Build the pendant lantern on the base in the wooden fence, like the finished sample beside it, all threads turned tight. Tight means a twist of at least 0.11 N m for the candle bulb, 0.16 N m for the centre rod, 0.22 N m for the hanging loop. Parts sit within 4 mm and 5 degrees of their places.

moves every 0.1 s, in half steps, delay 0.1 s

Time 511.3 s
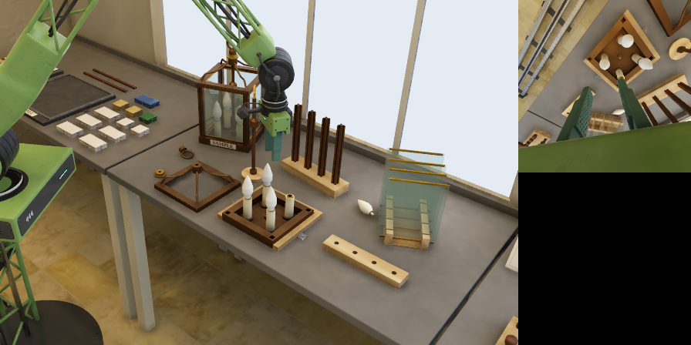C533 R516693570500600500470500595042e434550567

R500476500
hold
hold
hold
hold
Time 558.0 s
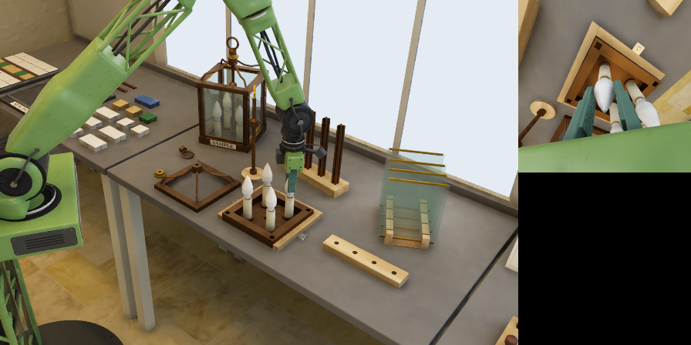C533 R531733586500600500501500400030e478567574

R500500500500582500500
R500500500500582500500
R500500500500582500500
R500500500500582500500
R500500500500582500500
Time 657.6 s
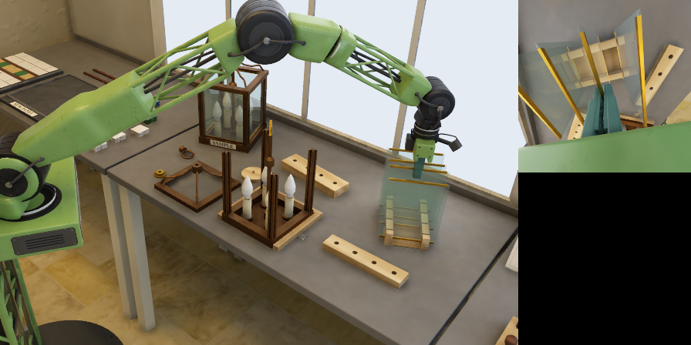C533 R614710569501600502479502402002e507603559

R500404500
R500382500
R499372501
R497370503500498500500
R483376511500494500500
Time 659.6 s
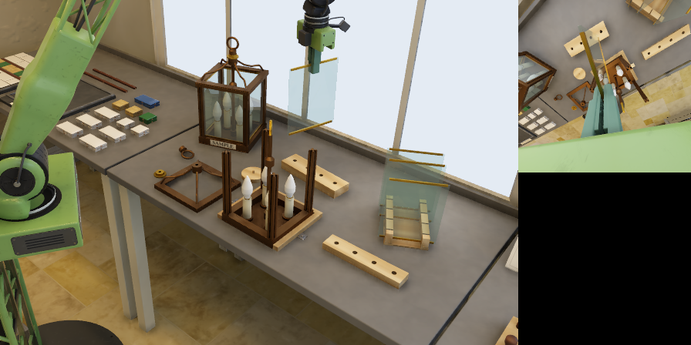C533 R541654609502600503552501415002e441539575

R377484471499476501500
R379486458499478501500
R386496457500480500500
R400508460500482500500
R434520472499488501500
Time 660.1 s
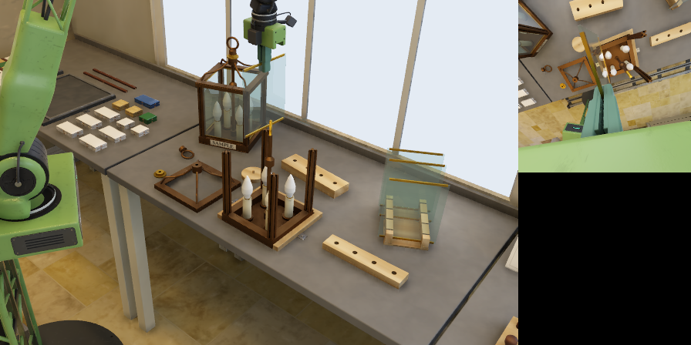C533 R508651602503600503570500429002e414526567

R466526485499494501500
R492520494
R497506497
hold
hold
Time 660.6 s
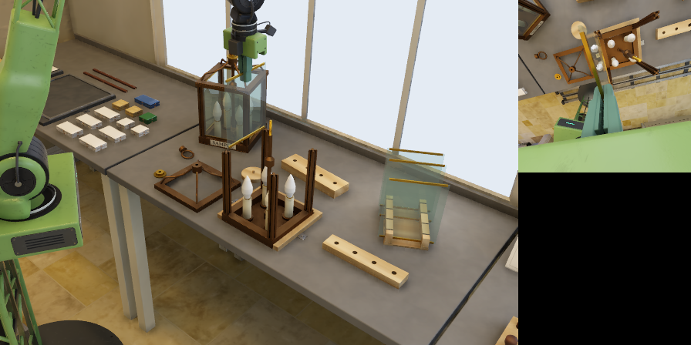C533 R498656598502600502574500433002e409524565

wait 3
R501500501
R503504503
R503508503
R501510501
R500508500
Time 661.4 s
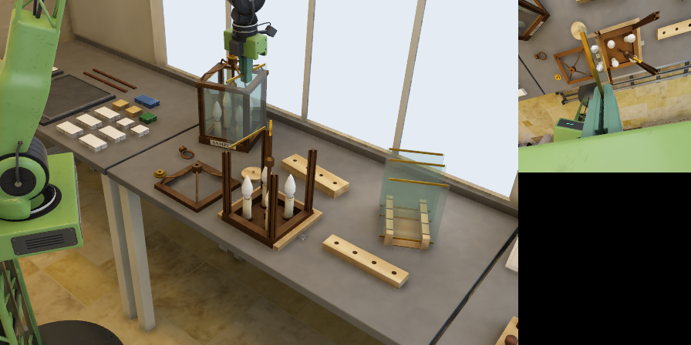C533 R498657598502600502574500433002e410524566

R499506499
R497504497
R497504497
R500506500
R501508501
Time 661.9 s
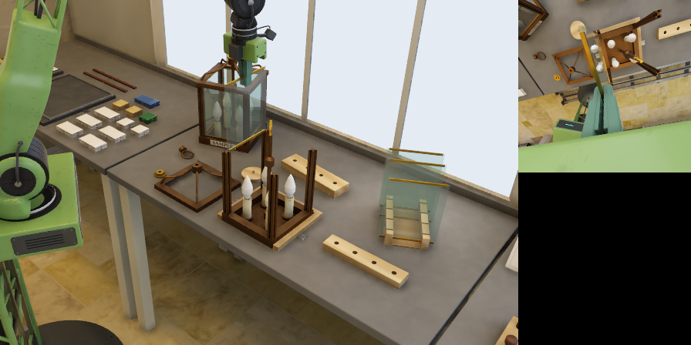C533 R498659598502600502574500433002e410524566

R501508501
hold
hold
hold
R503510503499498501500
R507524507496498504500
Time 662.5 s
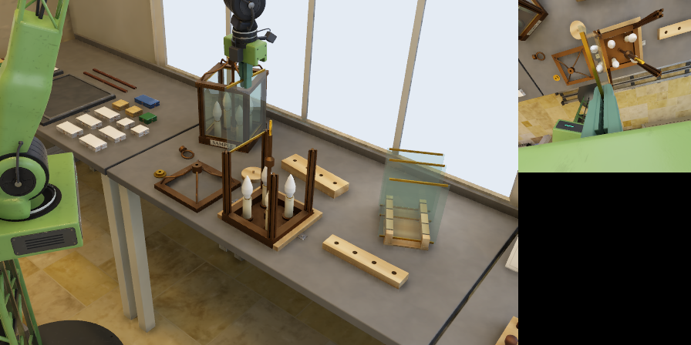C533 R498660598502600502574500433002e412525566

R507546507
R503564503499500501500
R499582499
R500592500
R499598501
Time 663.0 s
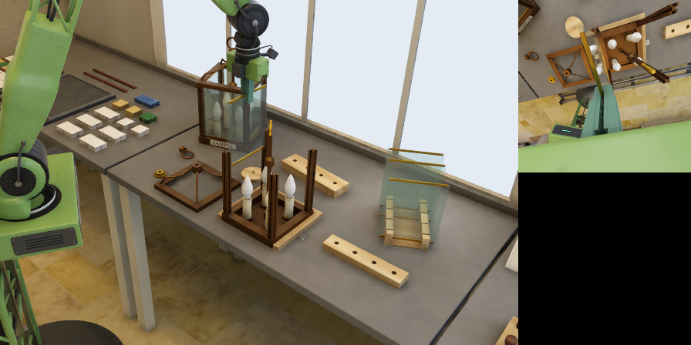C533 R499675599500600500575500434002e422529571

R499596501
R500596500
R499592499
R500576500
R500554500
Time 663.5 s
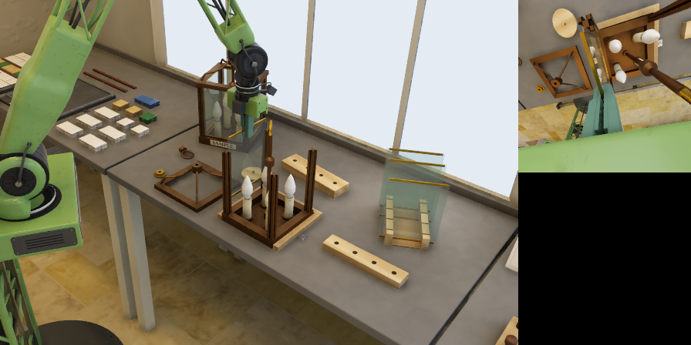C533 R499701599500600500575500434002e441540578

R500534500
R500520500
R500508500
R500502500500500500512
hold
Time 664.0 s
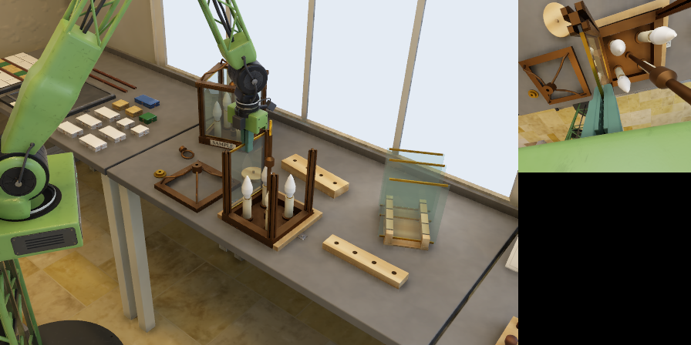C533 R499710599500600500575500434002e448545580

hold
hold
hold
hold
hold
R500480500
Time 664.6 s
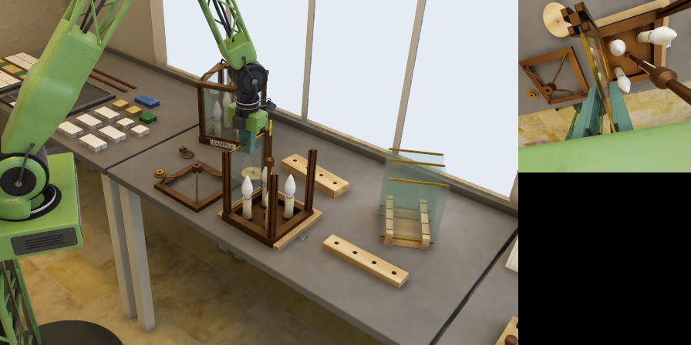C533 R499711599500600500575500434018e449545580

R500458500500500500508
R506436503500502500500
R518432507500504500500
R544448516500512500500
R573468521500520500500
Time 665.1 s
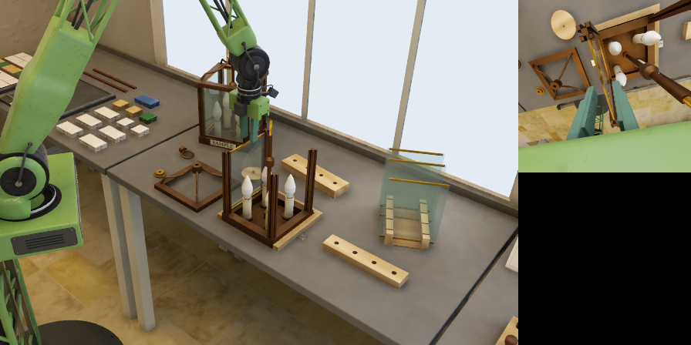C533 R501699600500600500574500433026e440539577

R602490510501526501500
R615496489501530501500
R619500468500532500500
R620502457501534499500
R618500447501534499500
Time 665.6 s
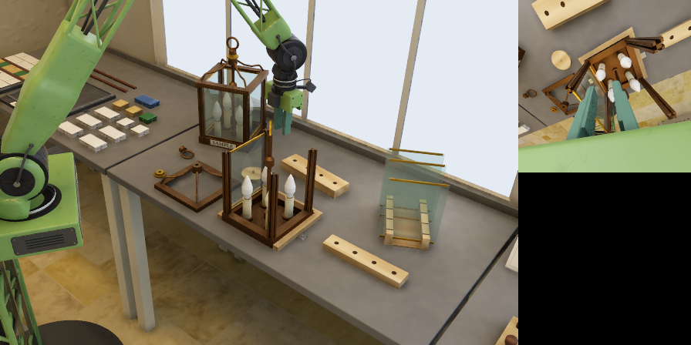C533 R527694599499600501555501417026e452546576

R617502443501532499500
R614502443499530499500
R614500440499532499500
R614502440501532499500
R614502440501532499500
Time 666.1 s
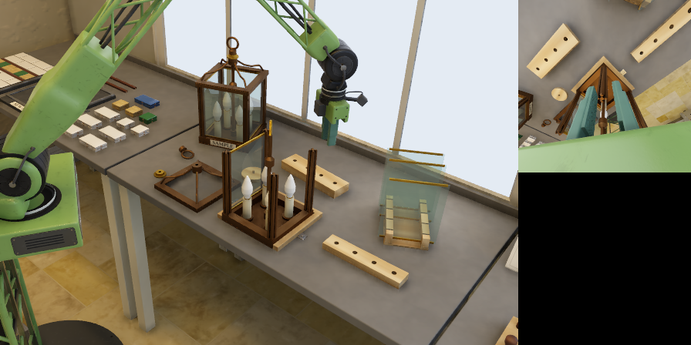C533 R558694584499600501528501404026e470558567

R614500440500532500500
R616502441500532500500
R616506441500532497500
R611508443500530497500
R604516447501528499500
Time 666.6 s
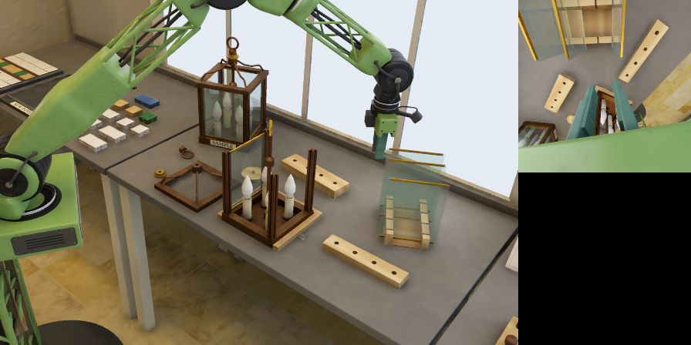C533 R589695568500600502498502400026e488575558

R591526454500524500500
R560532470500516500500
R531532486500510497500
R513518496500504497500
hold
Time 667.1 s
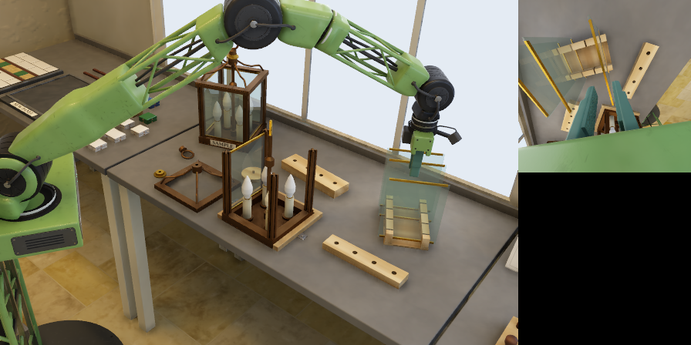C533 R608701558500600503479502402026e502593552

hold
hold
hold
hold
hold
R510516496
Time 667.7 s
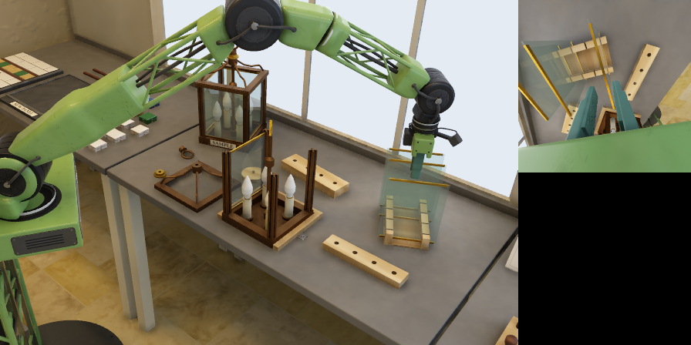C533 R609702558501600502479503402026e502593552

R519534490
R517550492
R509548497
R501540501
R500530500
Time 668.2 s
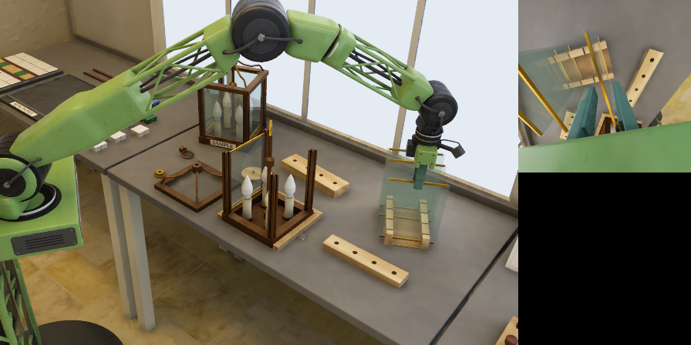C533 R612711556500600502479503402026e506600551

R500512500
hold
R500502500500500500474
hold
hold
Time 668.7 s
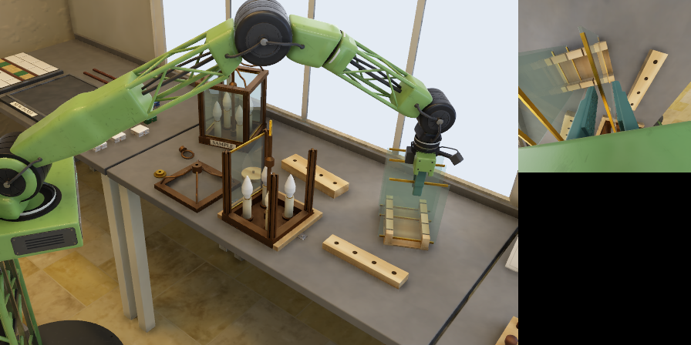C533 R612715557500600502479503402023e507602552

hold
hold
hold
R500480500
R500458500
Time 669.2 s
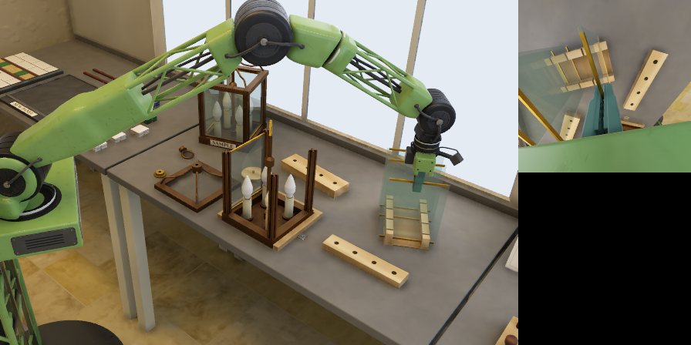C533 R612715556501600503479503402002e507602551

R497436500
R490428498
R461422491500506500500
R428420483500510500500
R401424478499512499500
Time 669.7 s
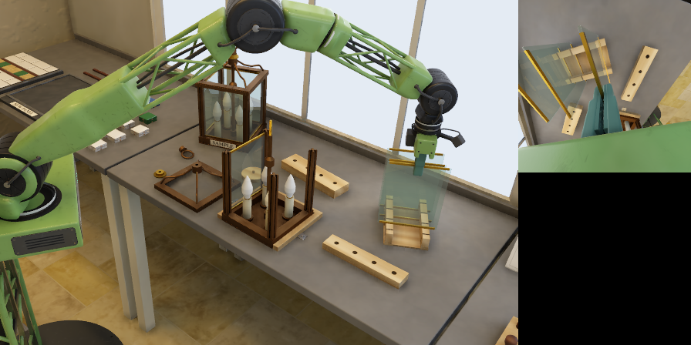C533 R608700556500600502478502403002e501592551

R389436479497514500500
R381442484499516501500
R380444491499516501500
R380446499499516501500
R380446508499516501500
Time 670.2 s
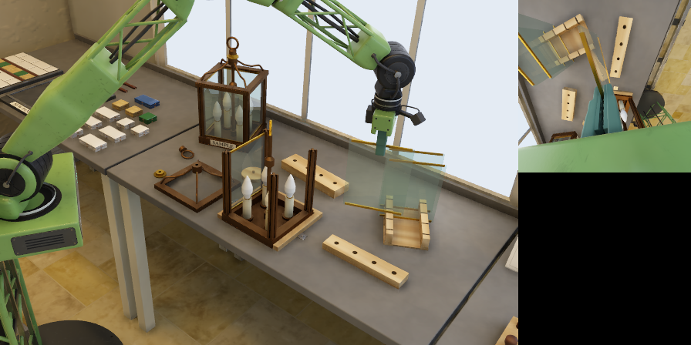C533 R579682551502600501465502406002e477563549

R379446516499516501500
R381446523500516500500
R381448529500516500500
R381448532499516501500
R383448535499516501500
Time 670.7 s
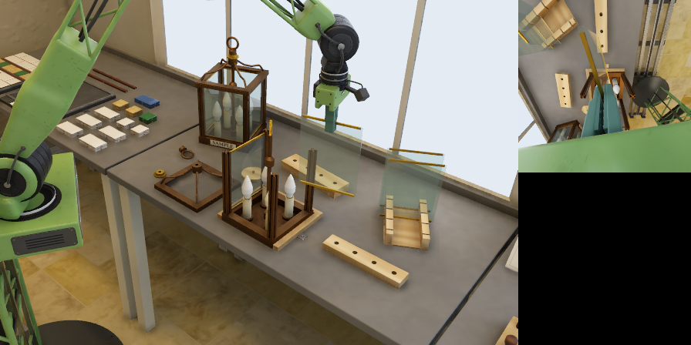C533 R547669556502600500451501413002e449541551

R383450535500516500500
R381450535500516500500
R382454536499516501500
R389466535499514501500
R400480529500512500500
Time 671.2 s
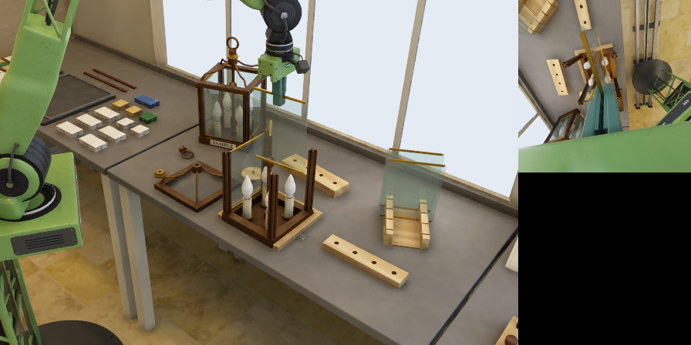C533 R516656565503600498439500421002e420527555

R430500520500510500500
R462516512
R487516507
hold
hold
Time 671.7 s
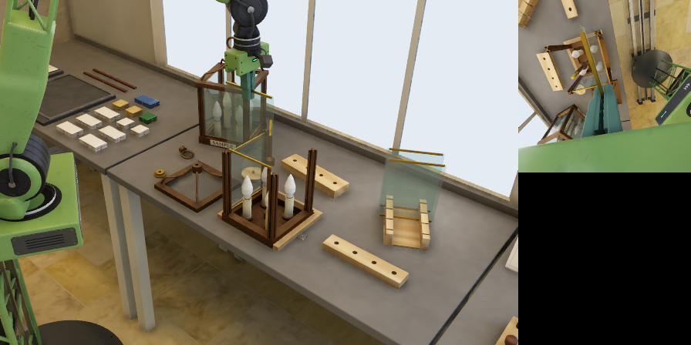C533 R500656570503600498434500425002e407523556

hold
hold
hold
hold
R501502499
R501506499
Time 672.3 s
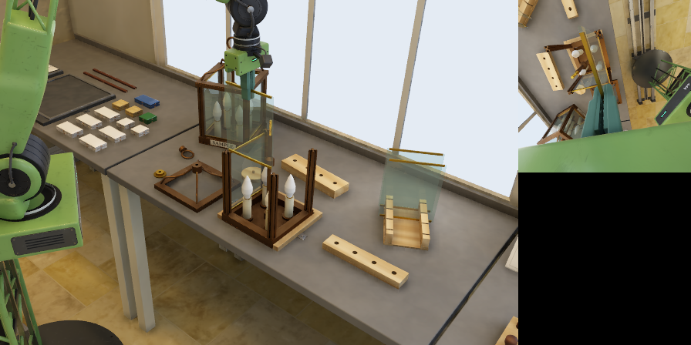C533 R500656570503600498434500425002e407523556

R501510499
R501510499
R499508499
R496504501
R496502504
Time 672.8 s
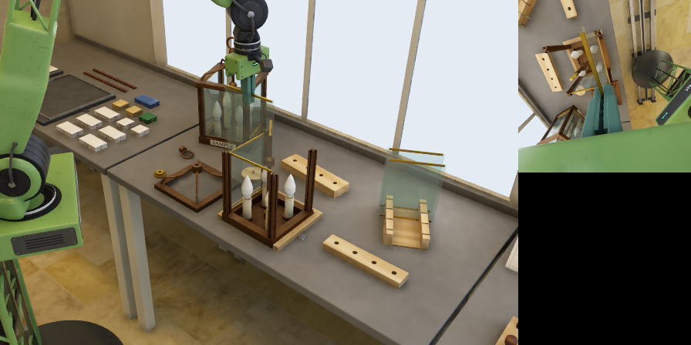C533 R500658570503600498434500425002e409523556

R497504503
R500508500
R501508499
R501508499
hold
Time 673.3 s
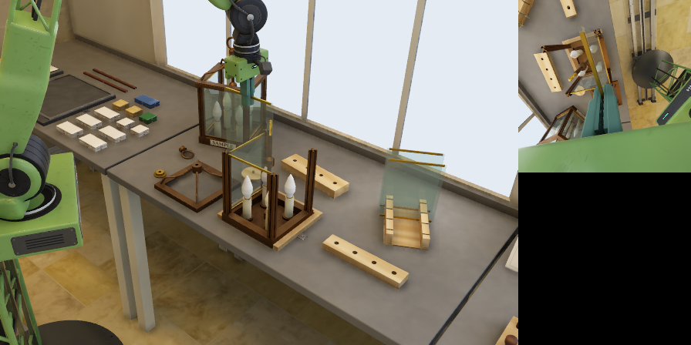C533 R500660570503600498434500425002e410523556

hold
hold
R504508496503502503500
R509524495504502504500
R507546496503500506500
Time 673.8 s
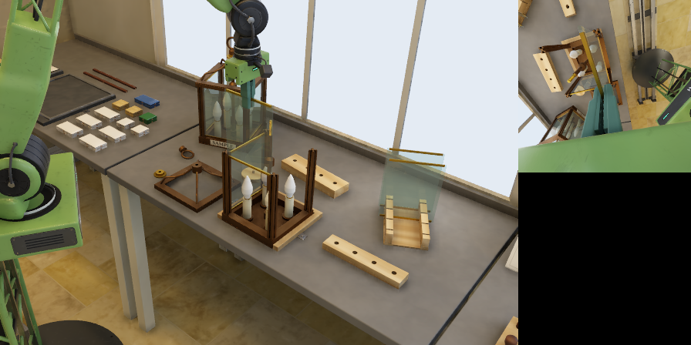C533 R500662570501600499433500426002e411524556

R501564499
R501580499500500500500
R500592500
R500596500
R500598500
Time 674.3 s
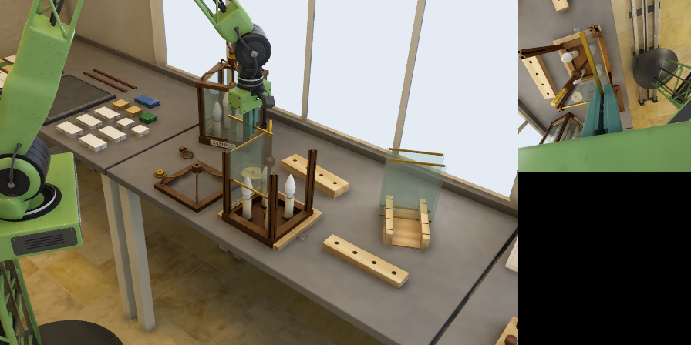C533 R501683569500600500433500426002e426529558

R500596500
R500592500
R499574501
R500554500
R499534499
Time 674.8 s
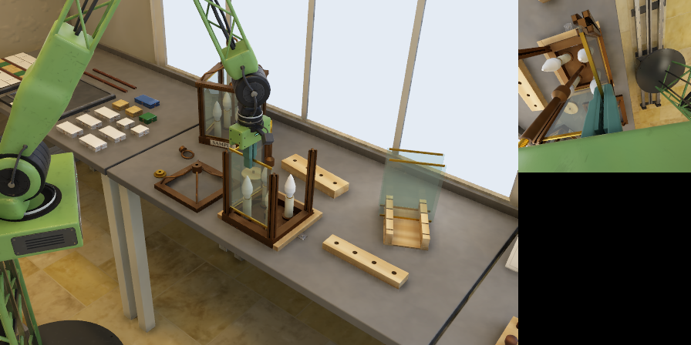C533 R501706569500600500433500426002e446540561

R499522499
hold
R501502501500500500512
hold
R500500500
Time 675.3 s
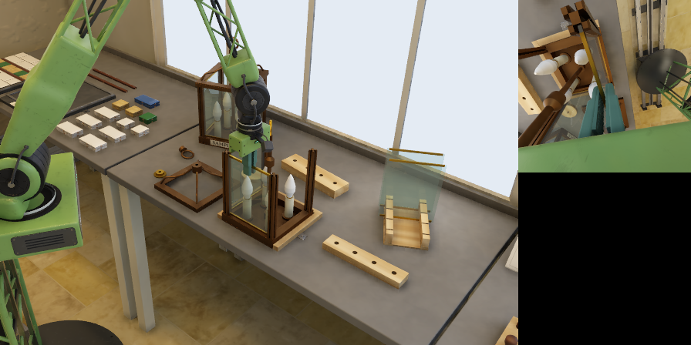C533 R501711569500600500433500426012e451543561

hold
hold
hold
R500480500
R501458501500500500508
R506434500
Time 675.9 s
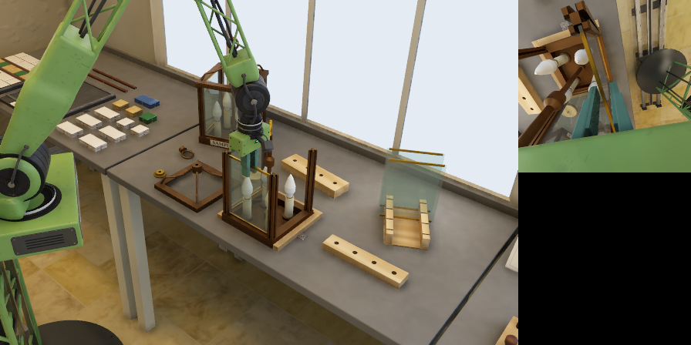C533 R501709569500600500433500426018e450542561

R518424502500498500500
R549430505500492500500
R579448510500488500500
R607472513500486500500
R620484515500484500500
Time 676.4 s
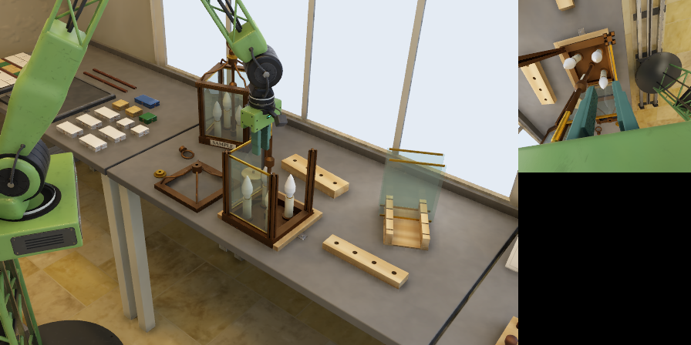C533 R511692570500600500437500422026e441537560

R627494517500484500500
R627500517500484500500
R624500517501484499500
R627502517501484499500
R627502517500484497500
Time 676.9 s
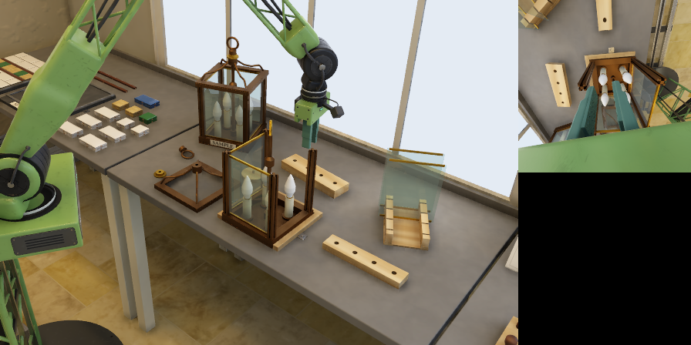C533 R544690574499600500449500414026e459549562

R627504517500484497500
R624506517500484497500
R624508517500484500500
R621510516500484500500
R617512515500484497500
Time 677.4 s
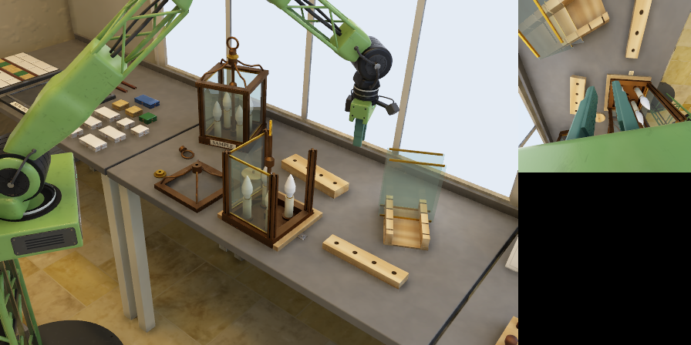C533 R577690578499600500463500407026e480567564

R609514515500484497500
R603518515500486497500
R597530515501488499500
R586538512501490499500
R558544508499492499500
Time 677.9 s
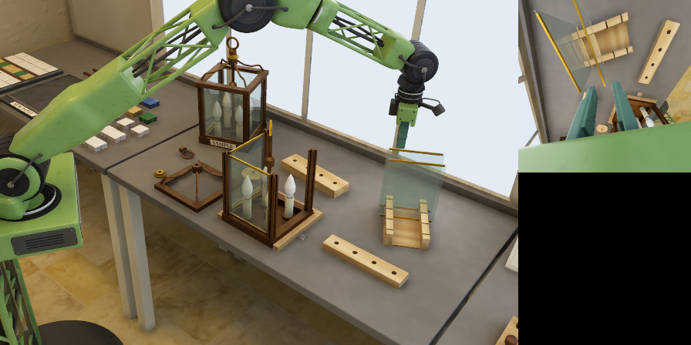C533 R606695582499600500476500403026e499591567

R528538503
R508520503
R503508500501500499500
hold
hold
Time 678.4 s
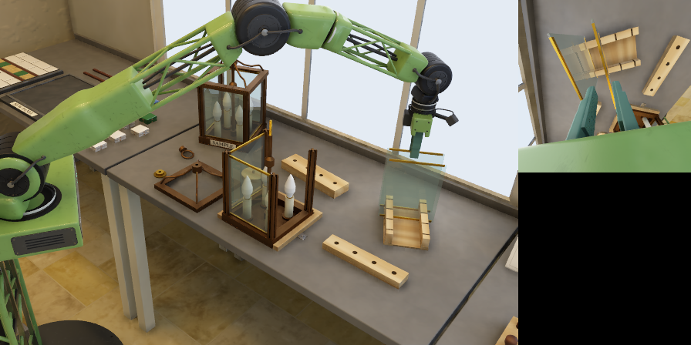C533 R615702583500600500479500402026e506602568

hold
hold
hold
R509514492501500499500
R516530485504500499500
R513546488
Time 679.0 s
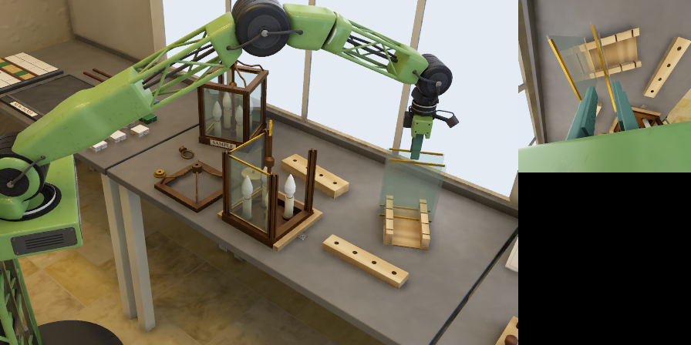C533 R616704582501600501479501402026e506602567

R507550496
R503540500
R501530499
R499514499
R499504501
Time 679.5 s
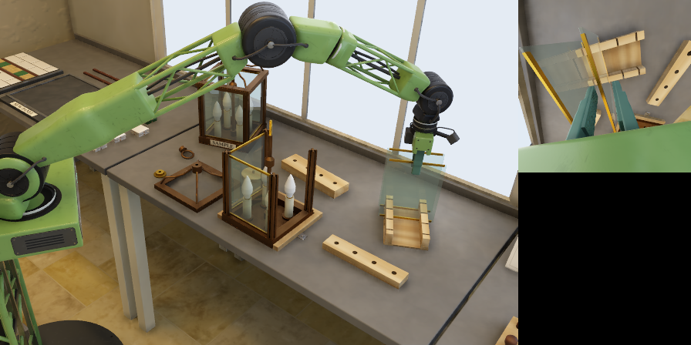C533 R617714581501600502479502402026e510609566

hold
R500500500500500500474
hold
hold
hold
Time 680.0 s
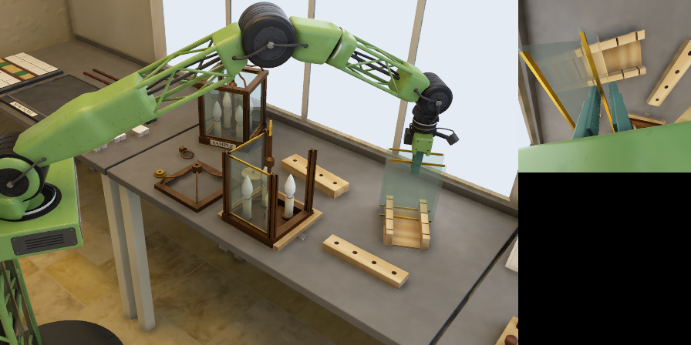C533 R617715581501600502479502402010e510609566

hold
hold
hold
hold
R500480500
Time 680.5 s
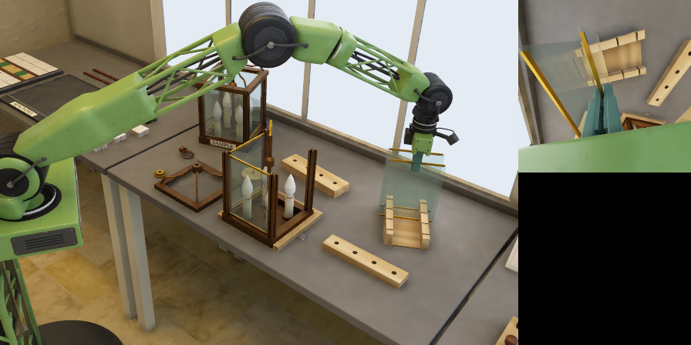C533 R617715581501600502479502402002e510609566

R500460500
R499440501
R493432501
R469422508500504500500
R440416513500510500500
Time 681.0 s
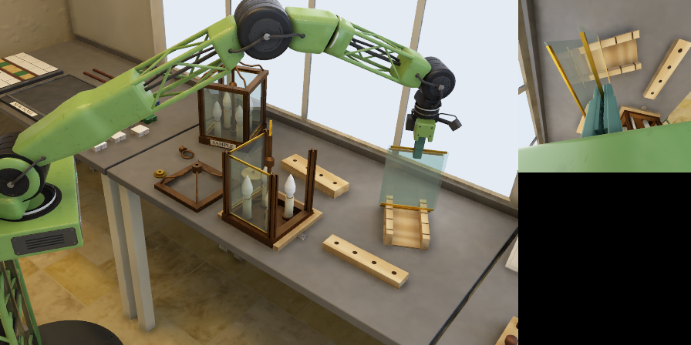C533 R616702581500600502479502402002e507604566

R416420520499514499500
R402430522497516500500
R393436525499518501500
R392438523499518501500
R392440523500518500500
